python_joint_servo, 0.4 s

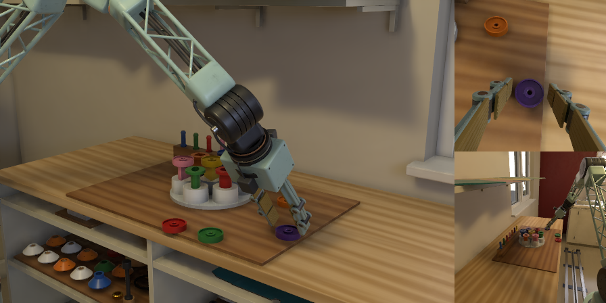R joints 77 46 86 47 50 -109, 422 -856 932, 57 0 -82, 0 -100 0, 72. Torso joints 43. Base. Camera -573 -1493 1423, 75 61 -27, 63 -78 0
arm.servo_j([1.343, 0.802, 1.500, 0.817, 0.868, -1.900])
arm.gripper.move(0.072)
torso.move(0.043)
base.move(0.000, 0.000, 0.000)

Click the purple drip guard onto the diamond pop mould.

arm.servo_j([1.343, 0.811, 1.508, 0.827, 0.854, -1.914])
